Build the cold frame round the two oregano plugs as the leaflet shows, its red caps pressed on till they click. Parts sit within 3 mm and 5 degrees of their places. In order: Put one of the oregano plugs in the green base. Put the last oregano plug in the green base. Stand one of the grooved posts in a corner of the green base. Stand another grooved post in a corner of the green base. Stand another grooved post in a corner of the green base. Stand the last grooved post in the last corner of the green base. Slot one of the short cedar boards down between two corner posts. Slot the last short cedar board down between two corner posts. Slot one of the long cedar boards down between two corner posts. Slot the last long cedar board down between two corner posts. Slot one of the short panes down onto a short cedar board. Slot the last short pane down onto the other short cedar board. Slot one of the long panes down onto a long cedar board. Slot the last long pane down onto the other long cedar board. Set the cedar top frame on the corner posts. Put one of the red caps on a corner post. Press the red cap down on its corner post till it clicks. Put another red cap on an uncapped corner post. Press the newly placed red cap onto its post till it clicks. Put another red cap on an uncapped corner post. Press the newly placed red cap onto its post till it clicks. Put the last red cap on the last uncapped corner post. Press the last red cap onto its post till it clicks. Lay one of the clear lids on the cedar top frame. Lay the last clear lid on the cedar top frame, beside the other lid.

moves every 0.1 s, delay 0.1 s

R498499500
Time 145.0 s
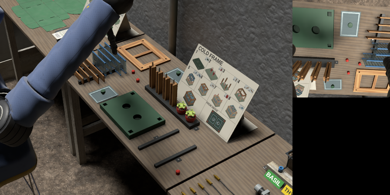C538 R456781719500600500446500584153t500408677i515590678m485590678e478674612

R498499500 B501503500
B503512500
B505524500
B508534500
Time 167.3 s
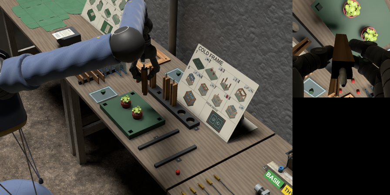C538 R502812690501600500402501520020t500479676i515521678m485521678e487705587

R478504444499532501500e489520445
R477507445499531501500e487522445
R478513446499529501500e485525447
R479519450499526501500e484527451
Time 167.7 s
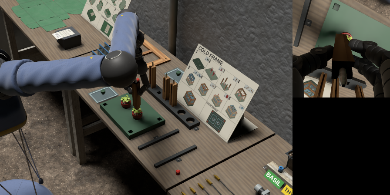C538 R493814666500600501422500562020t500479676i515521678m485521678e482713562

R483525461499521501500e486519464
R489528474499516501500e491513478
R494524487499510501500e497511489
R497518496499505500500e501509496
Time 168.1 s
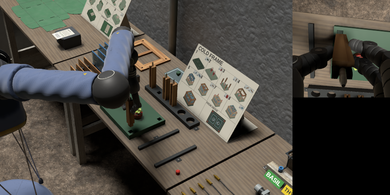C538 R487826650499600500443499582020t500479676i515521678m485521678e476721546

R498509499
R498501500500500500500
R498498500
hold
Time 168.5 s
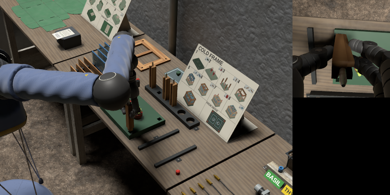C538 R487830650499600500445500584020t500479676i515521678m485521678e476722545

R499499501
R500502501501500500500
R501506501502499501500
R500508500
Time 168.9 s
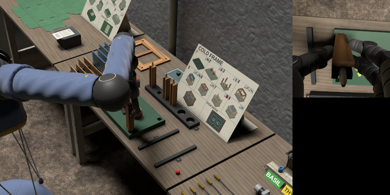C538 R487831650499600501445499584020t500479676i515521678m485521678e476723545

R499508500
R498510501
R498511501
R498507500
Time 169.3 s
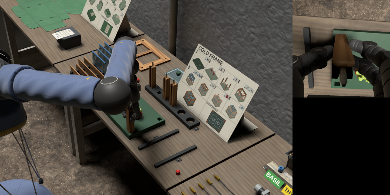C538 R487836650498600501445498583020t500479676i515521678m485521678e477726545

R499501500
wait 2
Rt500509497i500492498m500492498
Rt500500501i500499500m500499500
Rt500499500i500501500m500501500
Rt500498500i500503500m500503500
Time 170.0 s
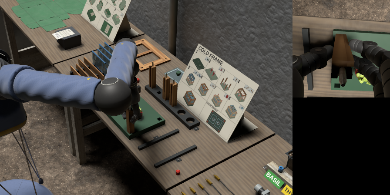C538 R487837650498600501445498583022t500477677i515522678m485521678e477727545

Rt500497499i500504499m500504499
R499496501t500493500i500507500m500507500
R498485501i500505500
R498472500e493489495
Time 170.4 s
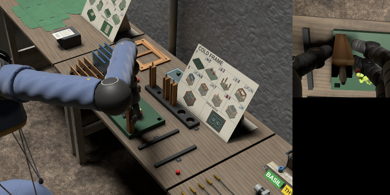C538 R487836650498600501445498583032t500472676i515527678m485526678e477727545

R499459500
R500451502500499500500i500501500
R505448508500493500500e495481503
R513452515500486500500e498474512
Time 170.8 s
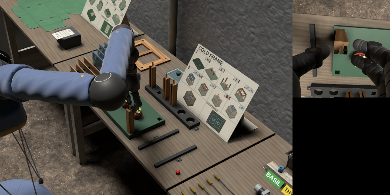C538 R487818651498600502443497582037t500469677i515529678m485529678e474721543

R525468527499477499500e507473529
R535485538499470499500e515477542
R538496541500468499500e512471547
R537500538500467499500e509473544
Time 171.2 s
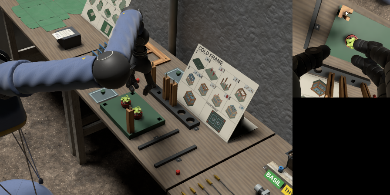C538 R500806664498600501417498555038t500469677i515529678m485529678e477709555

R535499536501466498500e510483542
R534501535501466498500e511491541
R534501535501467498500e511493542
R535503536501467498500e511495545
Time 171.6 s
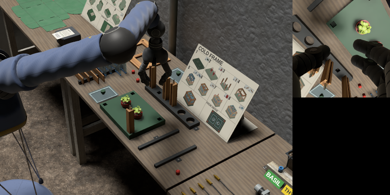C538 R516807679498600501400498508038t500469677i515529678m485529678e481699576

R536506538501467498500e513502546
R536509539501468498500e514508547
R532514534500473498500e512509543
R524518526500480498500e510509535
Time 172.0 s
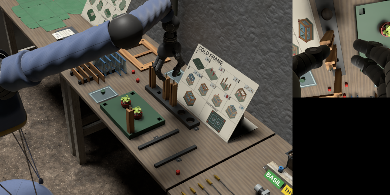C538 R532810696499600500408499460038t500469677i515529678m485529678e486698597

R513518515501488499500e508511520
R505517505501494499500
R500510500
hold
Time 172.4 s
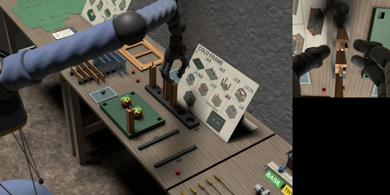C538 R538818702499600500416500445038t500469677i515529678m485529678e489701607

R498499500
hold
hold
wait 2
R499499499
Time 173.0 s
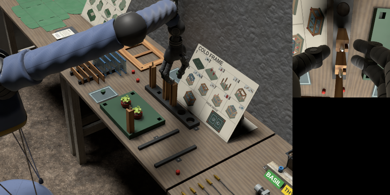C538 R538819702500600501416500446038t500469677i515529678m485529678e489701607

hold
hold
hold
R497510500
R497524500499499500500
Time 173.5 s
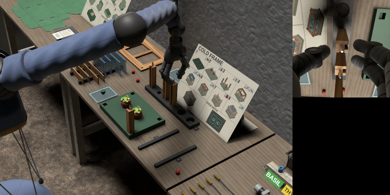C538 R538819701500600501416500446038t500469677i515529678m485529678e489702607

R498533500e513529503
R498535501t500504500i500496500m500496500e514534500
R498530500t500505500m500495500
R498519500t500505500i500495500m500495500
